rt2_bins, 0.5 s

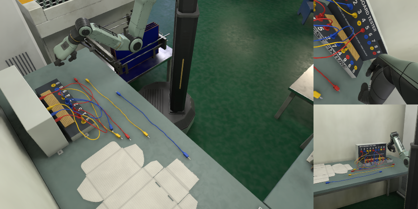R 560 282 927, 30 -34 -89, 75 66 0, 13, tips 23 34 128, 23 79 131, 8 52 89, -13 48 80. Base. Camera 28 1259 1761, 1 -63 -78, -100 -2 0

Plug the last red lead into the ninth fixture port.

0 125 113 57 73 79 133 227 128 128 128 128 128 128 128 128 128 128 128 128 128 128 128
